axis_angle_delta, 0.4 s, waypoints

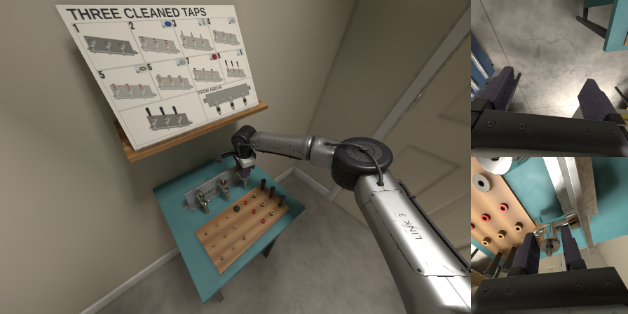R 649 -201 913, 0 0 -100, 100 8 0, 34. L 356 353 1175, 0 0 -100, 0 -100 0, 94. Base. Head -19 44. Camera 238 -27 1424, 68 -23 -69, -32 -95 0

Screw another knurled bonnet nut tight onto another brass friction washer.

right position: 0.0 0.0 0.0; rotation: 0.00 0.00 1.00 53.3
base: 0.0 0.0 0.0
